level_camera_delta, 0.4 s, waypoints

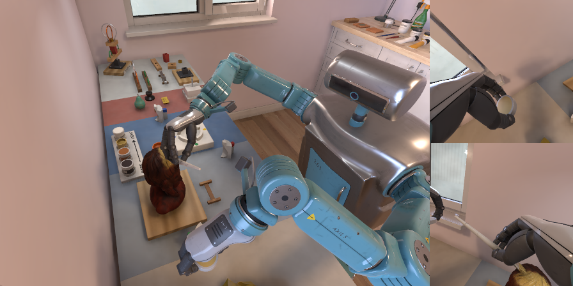R -84 460 456, -6 78 -62, -87 -34 -35, 7, tips 15 34 124, 25 55 126, 7 56 126. L -7 471 209, -5 99 9, 87 0 49, 41, tips 15 -17 124, 23 -73 125, 6 -73 125. Base. Camera 759, 2 66 75, 100 -2 0

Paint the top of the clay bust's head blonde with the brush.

R472481560473488486493t503520493i497489496m499492496 L500501500500500500485t501485497i500508498m500506499 B500500500
